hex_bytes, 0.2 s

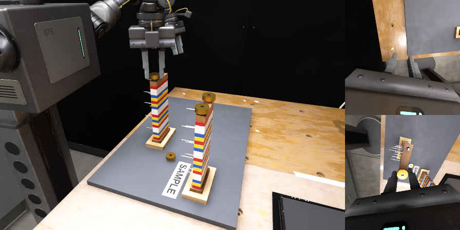R -51 186 580, 0 100 0, 100 0 7, 28. L 23 217 993, 24 95 -18, -62 0 -79, 29. Base. Camera 436, 0 48 88, 100 1 0

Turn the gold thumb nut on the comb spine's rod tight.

8008008007FE800D69D84800800800800800800BCE800800800
